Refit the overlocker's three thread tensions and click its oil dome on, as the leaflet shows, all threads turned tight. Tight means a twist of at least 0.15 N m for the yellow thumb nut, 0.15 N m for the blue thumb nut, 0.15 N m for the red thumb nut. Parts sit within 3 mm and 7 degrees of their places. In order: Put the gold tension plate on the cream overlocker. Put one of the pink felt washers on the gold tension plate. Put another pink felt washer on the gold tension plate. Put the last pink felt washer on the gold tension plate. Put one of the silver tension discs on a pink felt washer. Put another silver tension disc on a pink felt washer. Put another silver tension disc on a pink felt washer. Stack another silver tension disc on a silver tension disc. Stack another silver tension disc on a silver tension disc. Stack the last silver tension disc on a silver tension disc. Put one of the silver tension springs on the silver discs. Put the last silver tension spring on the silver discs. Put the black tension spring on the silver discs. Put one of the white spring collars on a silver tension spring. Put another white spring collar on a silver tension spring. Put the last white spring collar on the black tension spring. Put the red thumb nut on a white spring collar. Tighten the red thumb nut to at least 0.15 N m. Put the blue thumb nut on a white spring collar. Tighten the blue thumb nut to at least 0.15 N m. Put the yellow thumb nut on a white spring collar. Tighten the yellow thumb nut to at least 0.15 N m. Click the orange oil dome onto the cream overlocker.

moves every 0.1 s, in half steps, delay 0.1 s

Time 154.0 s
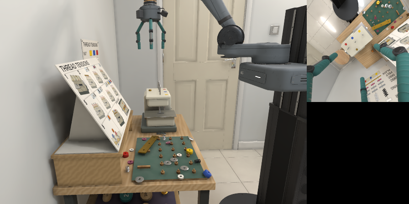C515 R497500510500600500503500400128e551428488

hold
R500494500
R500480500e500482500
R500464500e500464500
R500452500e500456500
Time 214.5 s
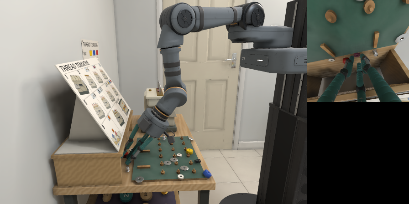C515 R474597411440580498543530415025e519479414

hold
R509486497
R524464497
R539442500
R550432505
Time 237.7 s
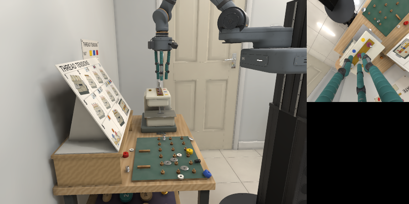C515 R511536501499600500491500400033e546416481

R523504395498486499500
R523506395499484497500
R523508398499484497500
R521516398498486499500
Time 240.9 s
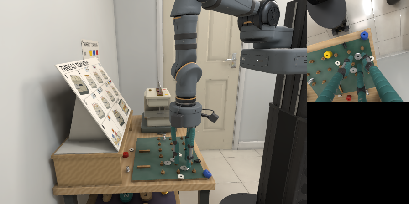C515 R525594397501600500549500413033e529460400

R500522500
R500516500
hold
hold
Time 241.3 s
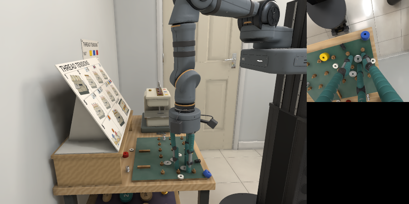C515 R525597397501600500549499413033e528464400

hold
R500504500500500500486
hold
hold
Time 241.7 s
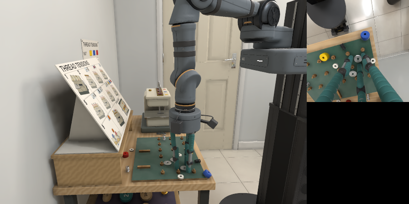C515 R525597397501600500548500413028e528464400

hold
hold
hold
hold
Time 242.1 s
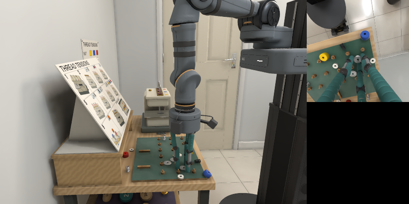C515 R524597397501600500548500413026e528464400

R503502499500498500490
hold
R502502501500500500500
hold
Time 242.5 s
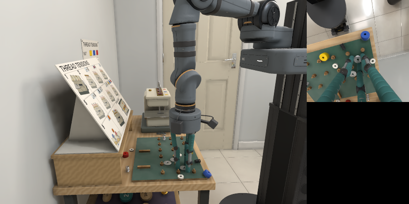C515 R525597397501600500549500413026e528464400

hold
hold
hold
R500488500
R501470503
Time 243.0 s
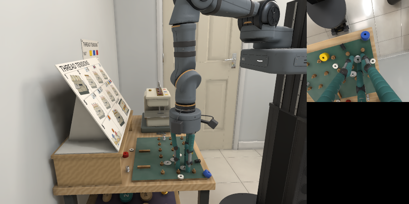C515 R525596397501600500549500413026e528463400

R499446516
R495432533
R491432559
R488440581
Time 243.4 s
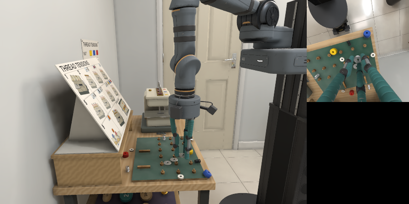C515 R524583404500600500549500413026e528450407

R486444592
R485444594
R484444591e508448585
R484444591e517448582
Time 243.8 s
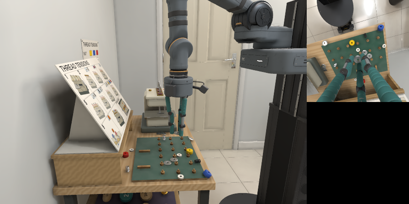C515 R521571423500600499549499413026e527438426

R484444591e523450576
R484442588e527450578
R483442590500500500500
R484444591
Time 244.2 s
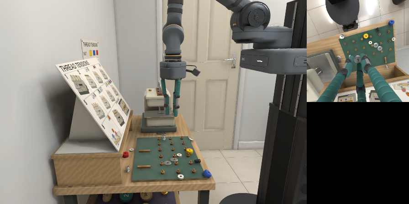C515 R517558442500600499549499413026e533427443

R486446592
R486446592
R484448591
R483448593
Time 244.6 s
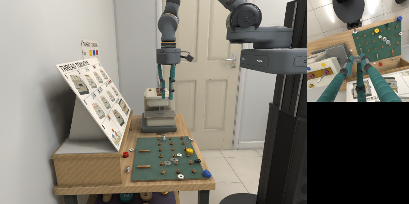C515 R514546462500600499549500413026e540419457

R483456597
R482464601
R482476601
R483482604
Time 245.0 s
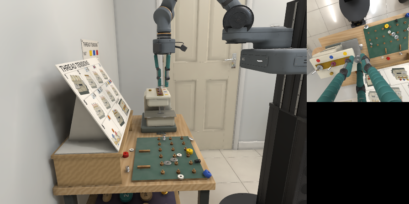C515 R511538483500600499549499413026e543417471

R482488606
R482492601
R487496580502500501500
R489500555
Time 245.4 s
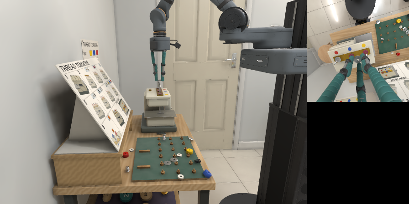C515 R507536504501600499549499413026e543419485

R494506530
R498508511
R499506502
R500504500
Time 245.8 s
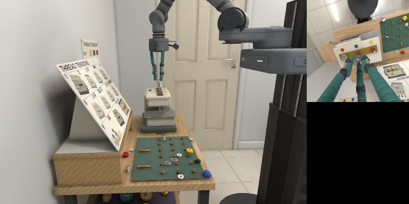C515 R506538508500600500549500413026e542421487

R500502500
hold
hold
R501506498
R501512498500502500500
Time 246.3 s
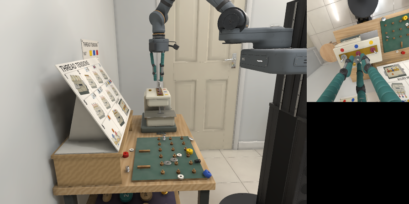C515 R506538508500600500549500413026e542421487

R500512500500514500500
R500508500500528500500
R500506500500534500500
R500506500500536500500
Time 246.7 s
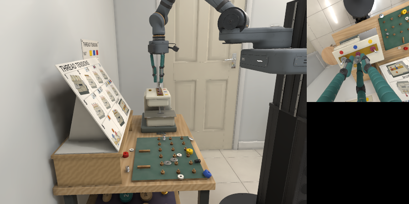C515 R506540508500600500533500406026e541422488

R500506500500534500500
R500510500500530500500
R500528500500518500500
R500544500
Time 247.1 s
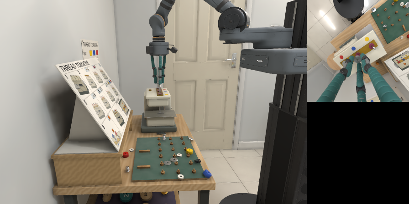C515 R507544508500600500513500401026e539424488

R500544500
R500534500
R500518500
hold
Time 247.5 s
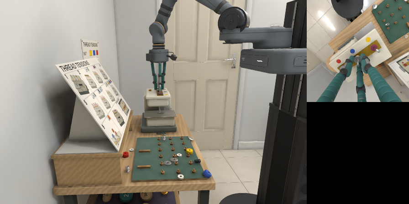C515 R506551508501600500513500401026e536429490

hold
R500500500500500500510
hold
hold
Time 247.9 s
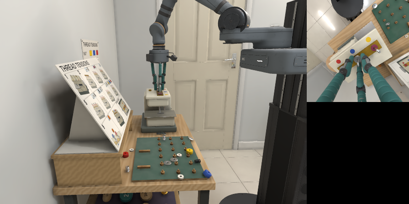C515 R506551508500600500513500401035e536429490

hold
R500494500
R500462500
R501428496500500500508
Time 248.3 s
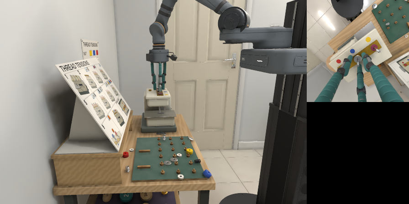C515 R506548508500600500513500401036e537427489

R504430466500496500500
R506452434500492500500
R507480408500490500500
R507498394500488500500
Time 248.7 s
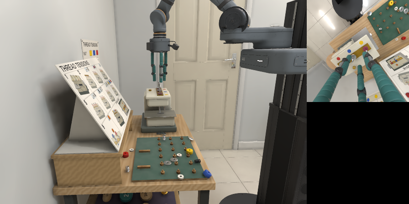C515 R507537496499600500518500402044e543418478

R509508390499488497500
R510514389499488497500
R506524391498488499500
R501534395500488500500
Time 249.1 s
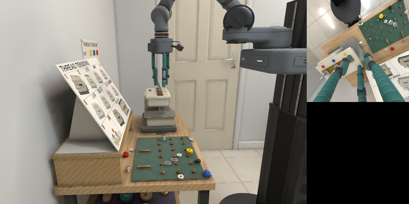C515 R509540472500600500527500404044e542417463

R501546402500486500500
R501554406497484501500
R500560408497484501500
R496562410500486500500
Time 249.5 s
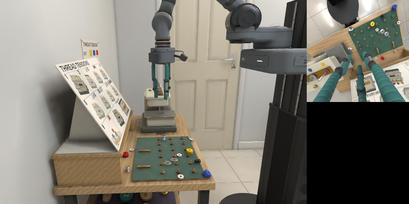C515 R509552451500600500537500407044e534424450

R497562408500486500500
R497562408499486502500
R496562410499488502500
R496564410499488502500
